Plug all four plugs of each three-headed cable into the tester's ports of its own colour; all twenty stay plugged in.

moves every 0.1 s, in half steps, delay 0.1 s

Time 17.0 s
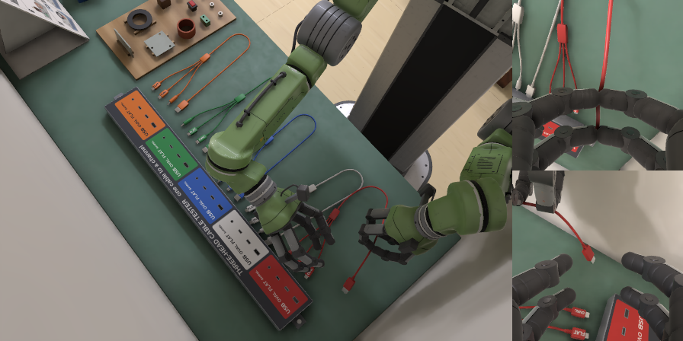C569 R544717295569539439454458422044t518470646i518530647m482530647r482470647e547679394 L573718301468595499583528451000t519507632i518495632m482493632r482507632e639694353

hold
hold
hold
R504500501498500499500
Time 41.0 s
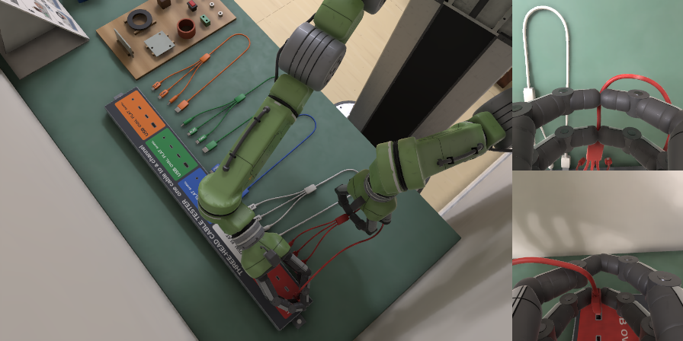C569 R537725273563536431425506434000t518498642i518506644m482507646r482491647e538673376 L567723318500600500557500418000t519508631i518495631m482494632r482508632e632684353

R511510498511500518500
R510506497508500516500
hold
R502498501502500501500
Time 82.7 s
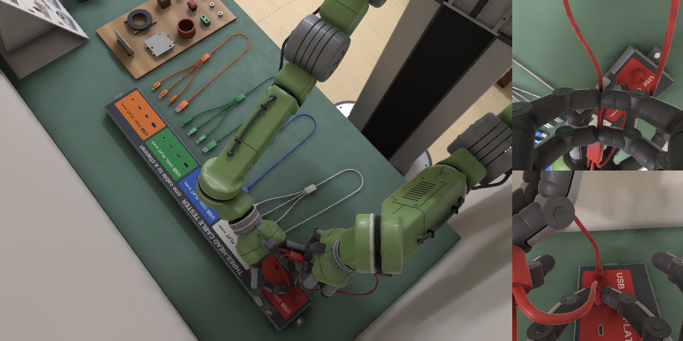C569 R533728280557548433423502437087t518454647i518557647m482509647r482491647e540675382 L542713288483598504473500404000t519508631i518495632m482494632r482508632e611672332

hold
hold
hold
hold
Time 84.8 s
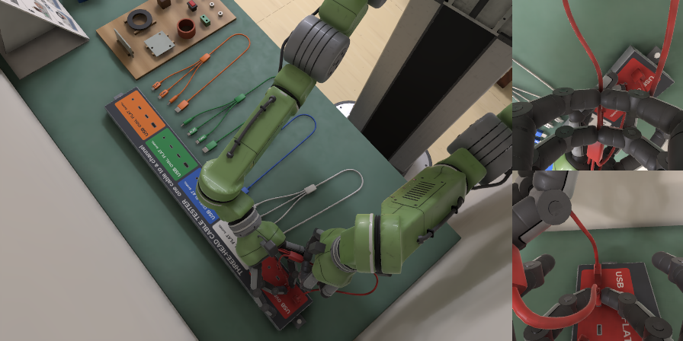C569 R532728279556548433423502437087t518454647i518557647m482509646r482490646e540675382 L542713288483598504473500404000t519509631i518495632m482494632r482508632e611672332

hold
hold
hold
hold
R503500500
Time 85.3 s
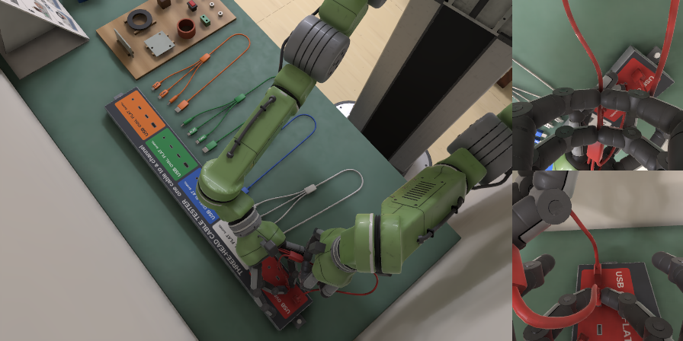C569 R532728279556548433423502437087t518454647i518557647m482509645r482490646e540675382 L542713288483598504473500404000t519509631i518495632m482494632r482508632e611672332

hold
R506500499
R506502499
hold
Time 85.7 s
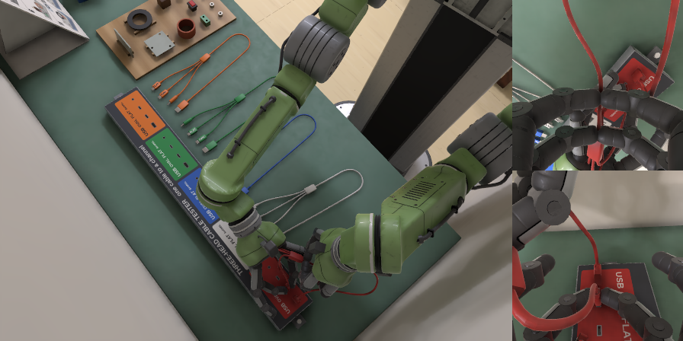C569 R533728279556548433423502437087t518454647i518557647m482509645r482490646e540675382 L542713288483598504473500404000t519509631i518495632m482494632r482508632e611672332

hold
hold
R503502500
hold
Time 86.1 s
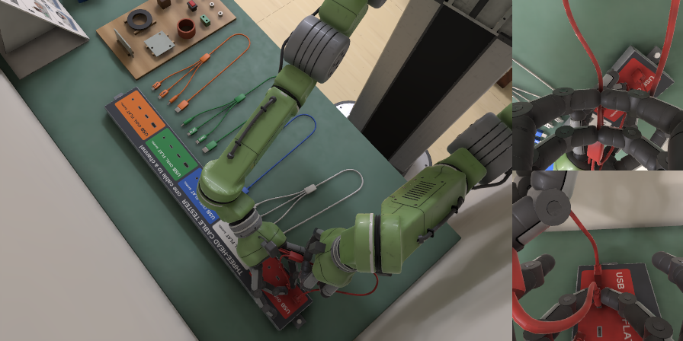C569 R533729279556548433423502437087t518454647i518557647m482508645r482490646e540675381 L542713288483598504473500404000t519508631i518495632m482494632r482508632e611672332

hold
Re500490497
hold
hold
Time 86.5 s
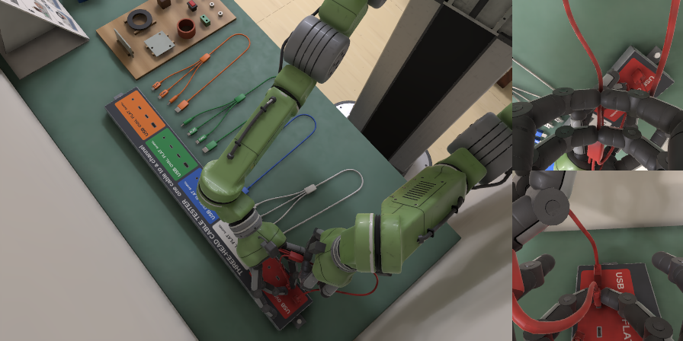C569 R533729279556548433423502437087t518454647i518557647m482508645r482490646e540675381 L542713288483598504473500404000t519508631i518495632m482494632r482508632e611672332

R503502502
hold
hold
hold
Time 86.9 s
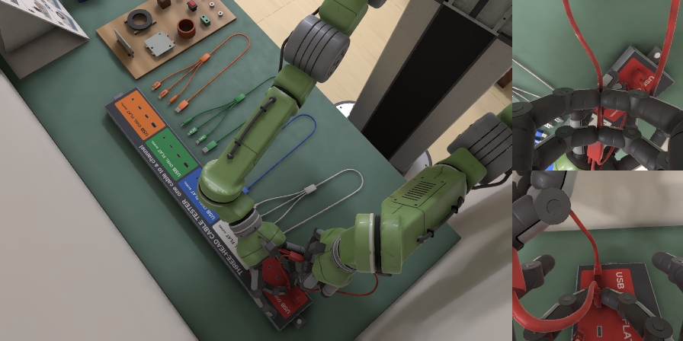C569 R533729279556548433423502437087t518454647i518557647m482508645r482490646e540675381 L542713288483598504473500404000t519509631i518495632m482494632r482508632e611672332

hold
Rt500520500i500481500
Rt500526501i500477501
Rt500526500
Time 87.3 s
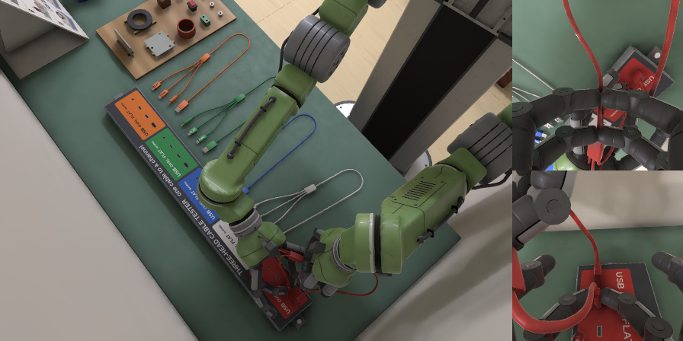C569 R533729279556548433423502437070t518463647i518549647m482508645r482490646e540675381 L542713288483598504473500404000t519509631i518495632m482494632r482508632e611672332

Rt500519499i500485501
Ri500485501
Ri500485500
Ri500485499
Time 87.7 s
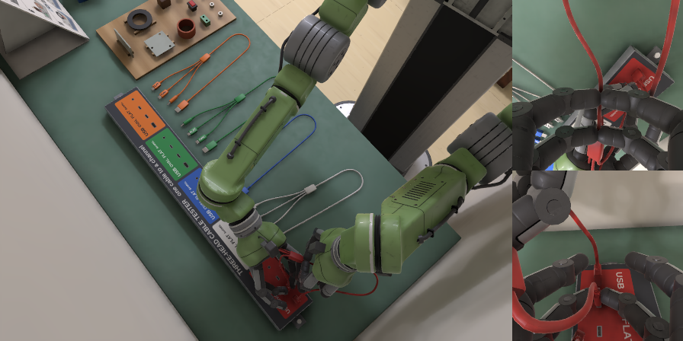C569 R533729279556548433423502437025t518487647i518528648m482508645r482490646e540675381 L542713288483598504473500404000t519509631i518495632m482494632r482508632e611672332

Rt500501500i500485498
hold
hold
hold
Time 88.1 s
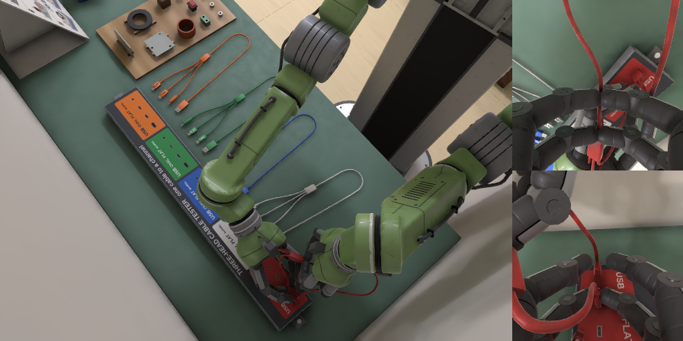C569 R533729279556548433423502437008t518489647i518513647m482508645r482490646e540675381 L542713288483598504473500404000t519509631i518495632m482494632r482508632e611672332

Rt500503500i500498500m500503501r500498501
Rt500505500i500495500
Rt500505500
Rt500505500i500495500
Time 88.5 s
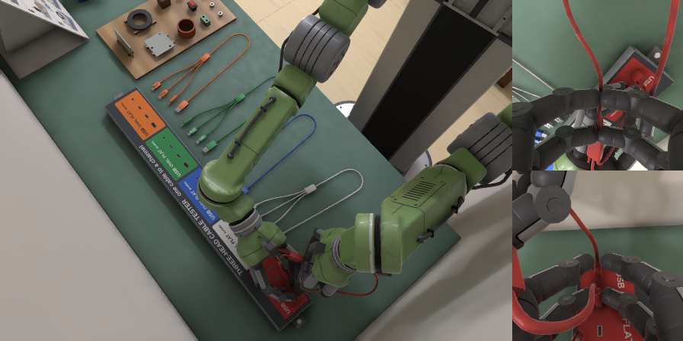C569 R533729279557548433423502437001t518492647i518509647m482511646r482489646e540675381 L542713288483598504473500404000t519509631i518495632m482494632r482508632e611672332

Rt500503499i500495498m500496499r500505498
Rt500515492i500478488m500478490r500523489
Rt500521488i500470482m500470484r500530483
Rt500513493i500480490m500481491r500519491
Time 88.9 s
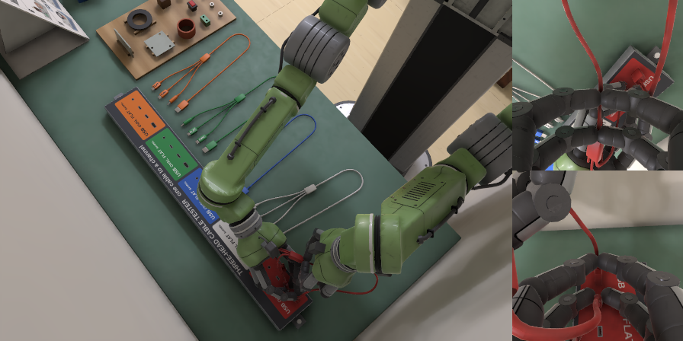C569 R533729279557548433423502437000t518495646i518506646m482505644r482496644e540675381 L542713288483598504473500404000t519509631i518495632m482494632r482508632e611672332

Rt500505497i500491496m500496498r500504499
Rt500501499i500497499m500503501r500497501
Rt500501499i500498499
Rm500504501r500496501
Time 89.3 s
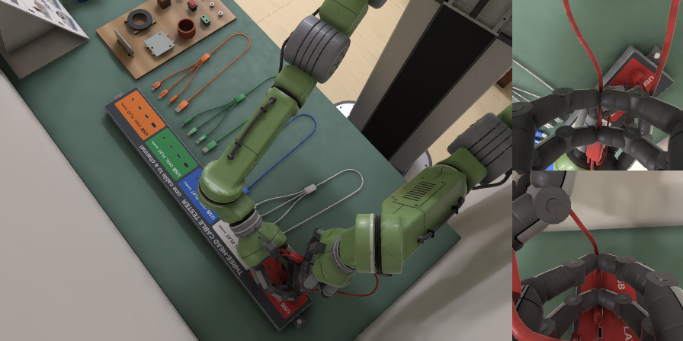C569 R533729279557547433423502437000t518494646i518506646m482505644r482496644e540675381 L542713288483598504473500404000t519509631i518495632m482494632r482508632e611672332

hold
hold
hold
Rm500499500r500501500
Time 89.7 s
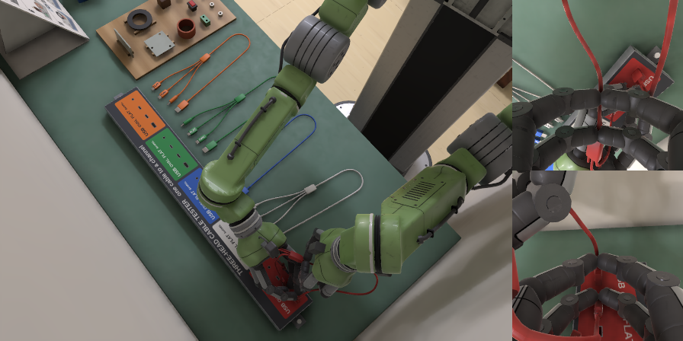C569 R533729279557548433423502437000t518494646i518507646m482508645r482493645e540675381 L542713288483598504473500404000t519509631i518495632m482494632r482508632e611672332

hold
Rm500498500r500502500
hold
Rm500498499
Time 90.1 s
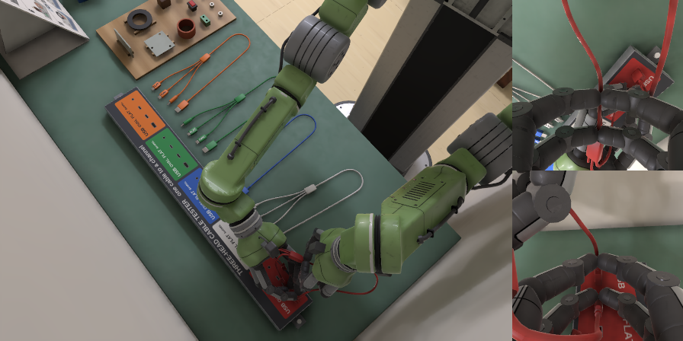C569 R533729279557548433423502437000t518494646i518507646m482508645r482493645e540675381 L542713288483598504473500404000t519509631i518495632m482494632r482508632e611672332

Rm500498499r500502499
hold
Rm500498499
hold
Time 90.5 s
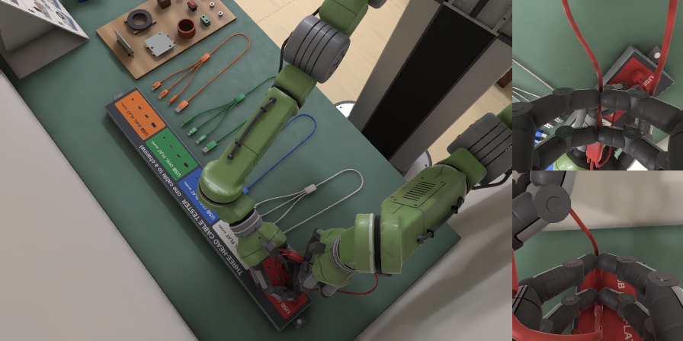C569 R533729279557548433423502437000t518494646i518507646m482508645r482493645e540675381 L542713288483598504473500404000t519509631i518495632m482494632r482508632e611672332

Rr500502500
hold
hold
Rt500486500i500514500m500511500r500488500
